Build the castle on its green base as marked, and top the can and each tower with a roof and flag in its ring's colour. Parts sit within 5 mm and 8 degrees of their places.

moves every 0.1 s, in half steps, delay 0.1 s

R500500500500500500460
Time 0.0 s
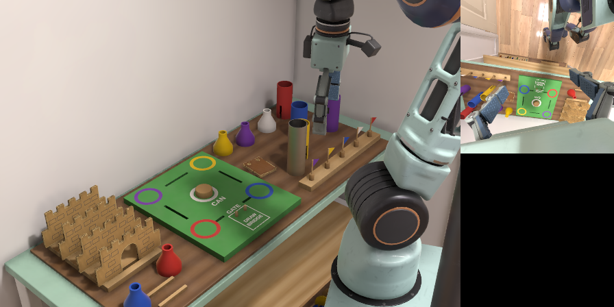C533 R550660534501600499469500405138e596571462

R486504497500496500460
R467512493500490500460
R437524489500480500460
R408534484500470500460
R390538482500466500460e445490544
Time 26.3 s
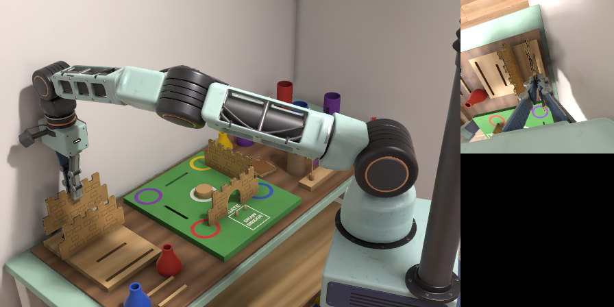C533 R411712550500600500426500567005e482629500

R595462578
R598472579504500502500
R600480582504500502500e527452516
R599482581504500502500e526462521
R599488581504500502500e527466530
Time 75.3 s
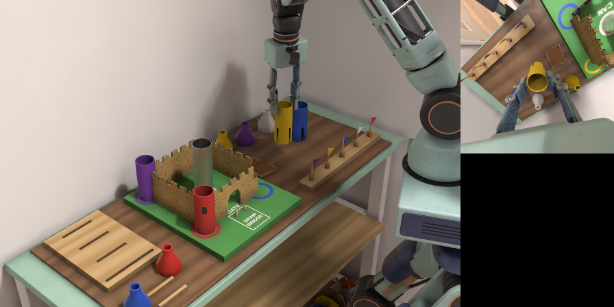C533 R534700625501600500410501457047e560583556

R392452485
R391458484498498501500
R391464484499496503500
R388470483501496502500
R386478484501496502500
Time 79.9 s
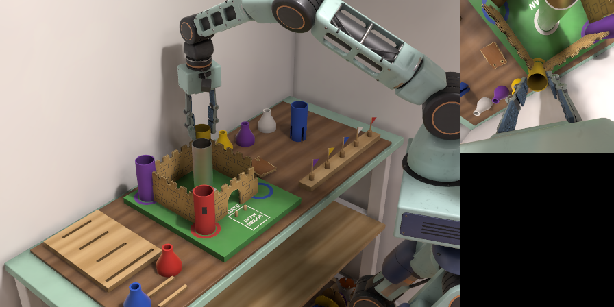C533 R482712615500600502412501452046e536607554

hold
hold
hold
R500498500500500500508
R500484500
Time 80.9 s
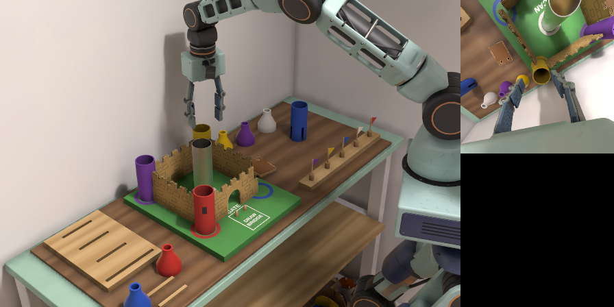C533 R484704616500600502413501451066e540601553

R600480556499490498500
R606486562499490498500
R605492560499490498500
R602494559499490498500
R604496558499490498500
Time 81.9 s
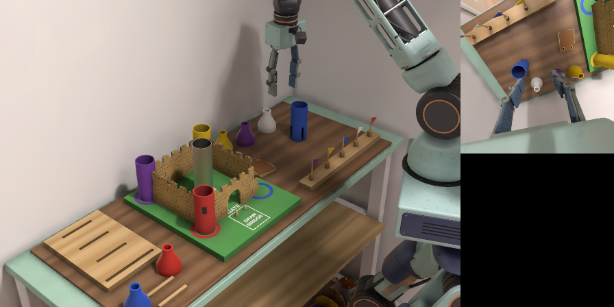C533 R537697647499600500423500436066e561590572

R543548524e500522529
R519542511
R504526502
hold
hold
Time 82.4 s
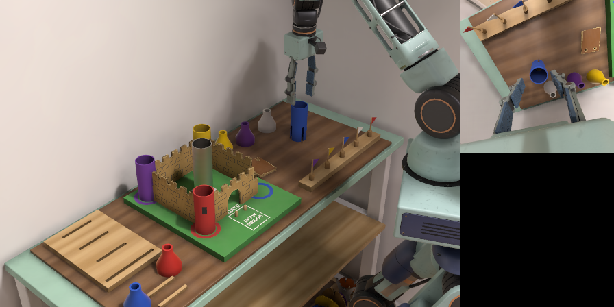C533 R551708654500600500426500433066e562594579

R500500500
R500502500
R501514497499500498500
R498530494
R498536494
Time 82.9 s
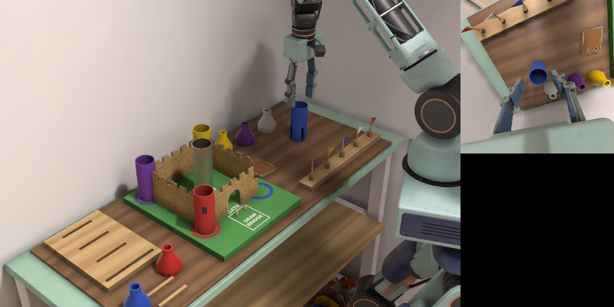C533 R550710654500600500426500433066e562595579

R499532498500500500477
R500520500
hold
hold
hold
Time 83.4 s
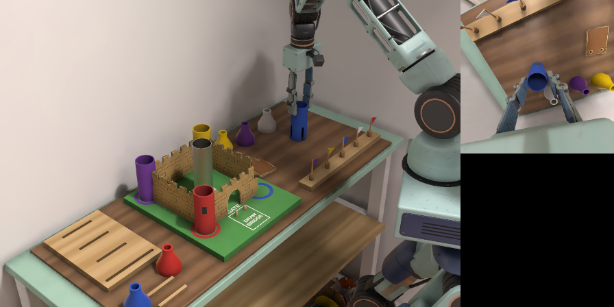C533 R550716653501600500426500433047e560598581

R499484498
R497464492500504500500
R487444470500514500500
R475434440500526500500
R465436415500538500500
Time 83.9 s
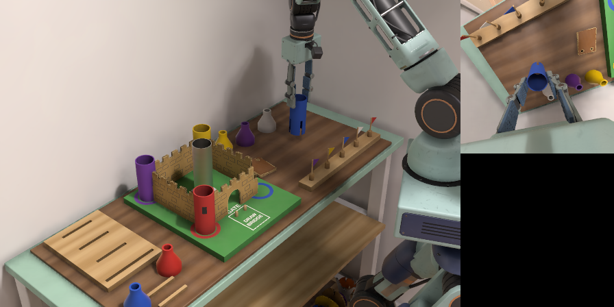C533 R548707649500600500421500438046e561593576

R460444400499546498500
R456454395497550499500e496460407
R455460393497550499500
R453464390497550499500
R453466390498550501500
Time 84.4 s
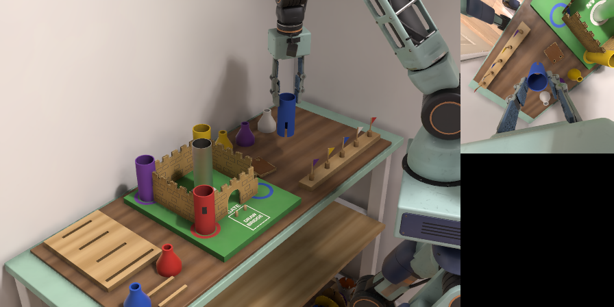C533 R537694621500600500402500478046e562580552

R455470388500552500500
R455472388497552499500
R454482391497552499500
R457494399498548501500
R468518423498536501500e495502456
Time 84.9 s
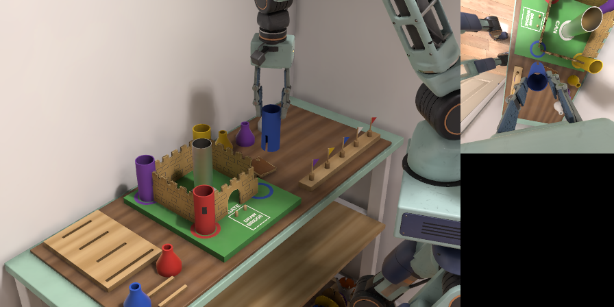C533 R526687594500600500402500521046e569573531

R481542453498522501500e474514472
R491554479500512500500e468518492
R497548495500504500500
R500530500
hold
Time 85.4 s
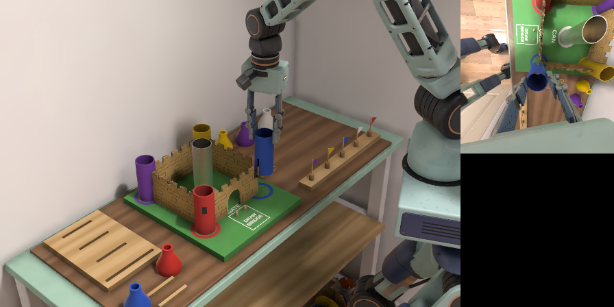C533 R521698582500600500408500540046e564576525

hold
hold
hold
R497502499
R494504499
R492506498499500498500
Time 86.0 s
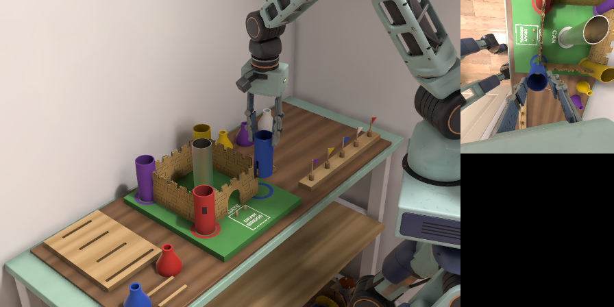C533 R520699582500600500408500540046e563576525

R489506498
R489506498
R492506498
R497506499
R500508500
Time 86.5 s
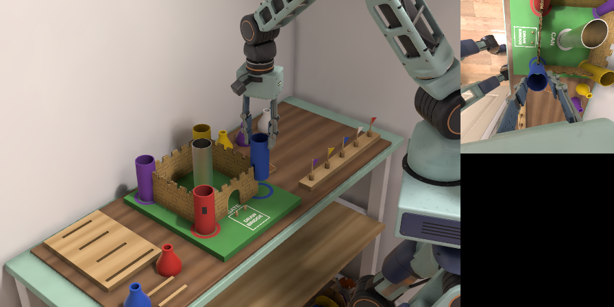C533 R518700581501600500408501540046e560578525

R500508500
R500508500
R500508500
R500510500
R500512500
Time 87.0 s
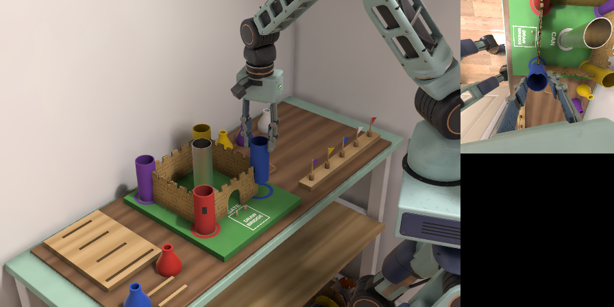C533 R518703581501600500408501540046e559579525

R500512500
R500510500
R502510499
R502510499
R500510500
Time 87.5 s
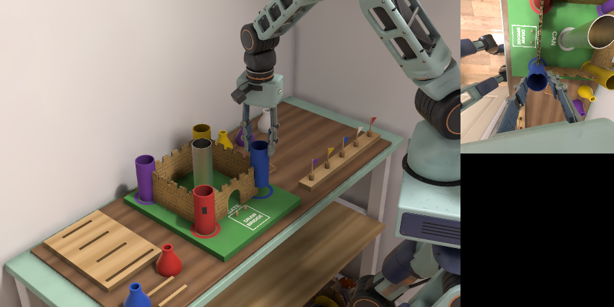C533 R518705581501600500408501540046e557580526

R500510500
R500510500500502500500
R500510500
R500510500
R501512502
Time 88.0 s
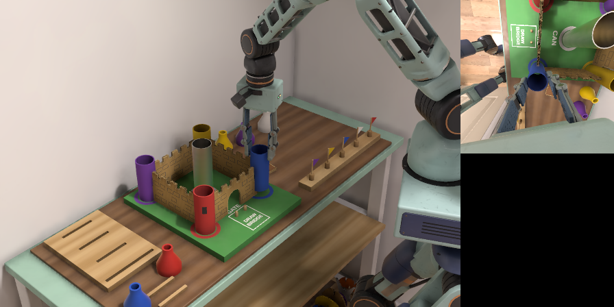C533 R518708581501600499409501541046e556581526

R500512500
R500510500
R500510500
R500510500
R500508500
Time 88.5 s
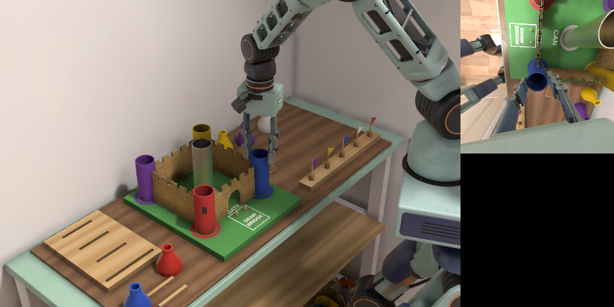C533 R518712581501600500409501541046e554583527

hold
hold
R500502500500500500511
hold
hold
hold
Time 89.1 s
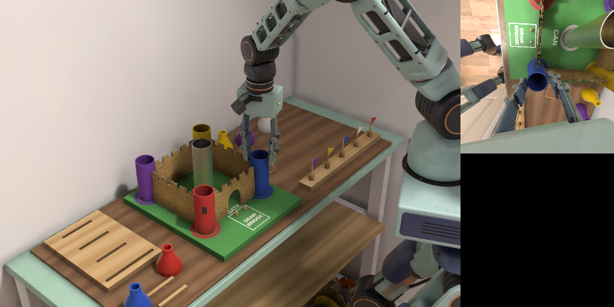C533 R518712581501600500409501541056e553583527

R500492500500500500509
R500474500
R500460507500492500500
R502456521500480500500
R503470541500460500510
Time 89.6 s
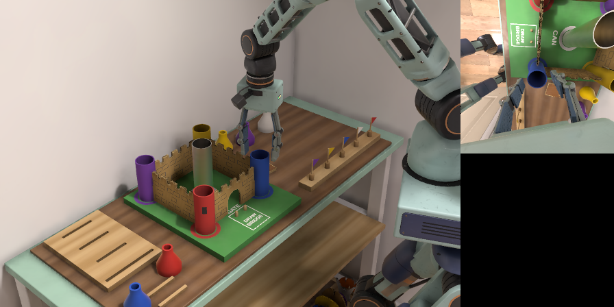C533 R518707582501600500408501539066e556581527

R503494565500438500500
R504516582500424500500
R503534584500422500500e475526572
R505548580500422500500e472534574
R504564574500426500500e474540577
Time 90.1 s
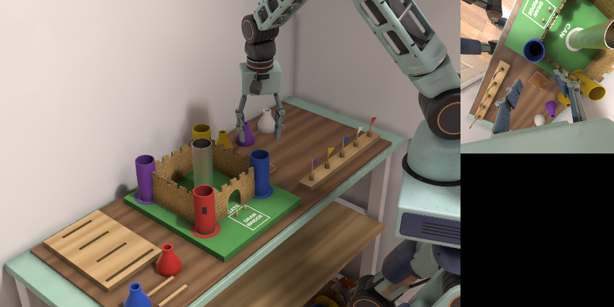C533 R519707599501600500402501483076e555583541

R503576563501440502500e477544573
R503586544501458502500e474548563
R502582525501476502500e476544547
R502564511501490502500
R499536503
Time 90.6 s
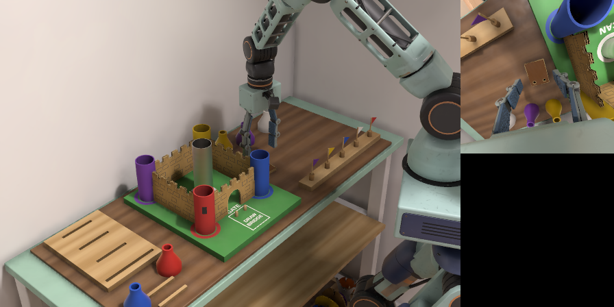C533 R520728614501600499421500438076e547595559

R499514498
hold
hold
hold
R500516500
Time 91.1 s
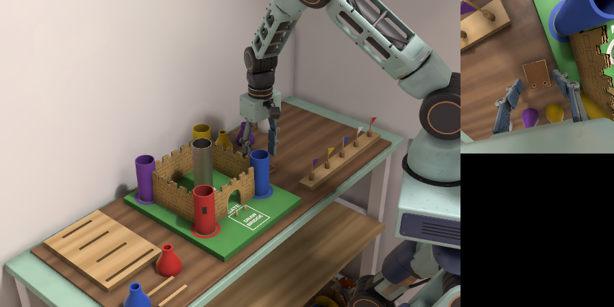C533 R520733614500600500422500438076e546598561

R502530499
R502532499
R500524500502502499478
R500512500
R500504500500500500500
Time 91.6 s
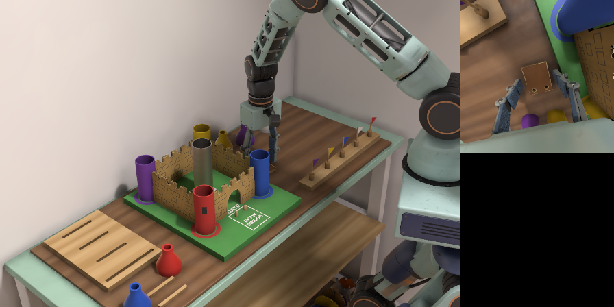C533 R520739614501600500421500438076e544601563

hold
hold
hold
R500498500500500500496
R500482500
R499460498
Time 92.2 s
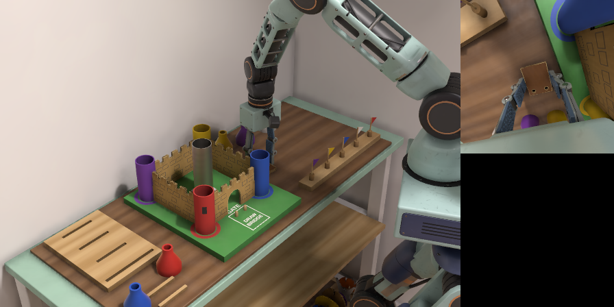C533 R520739614501600500421500438057e544602563

R498430494
R498406489500498500500
R497390481
R497390466499498498500
R492400445499496498500
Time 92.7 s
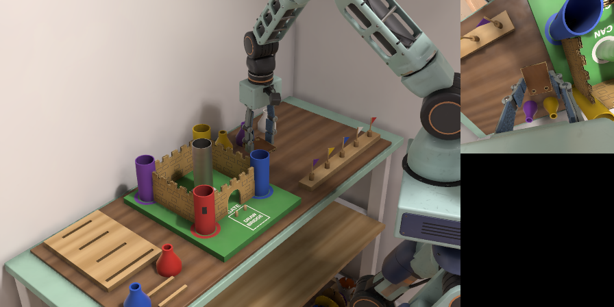C533 R519719612500600500422500438057e551589555

R488416424499492498500
R486436406499492498500
R484458393499492498500e540466437
R481482385500490500500e530476444
R481504385500490500500e519484453
